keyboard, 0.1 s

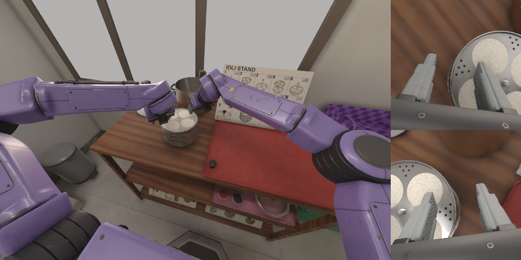R 8 348 483, -24 80 55, 92 0 39, 54. L -147 352 420, -24 81 54, 91 -1 42, 52. Base. Head 17 45. Camera 1285, 0 71 71, 100 0 0

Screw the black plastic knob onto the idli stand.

R> d19 r2 s11 e2 L> d11 r1 s7 k1 q2 l2
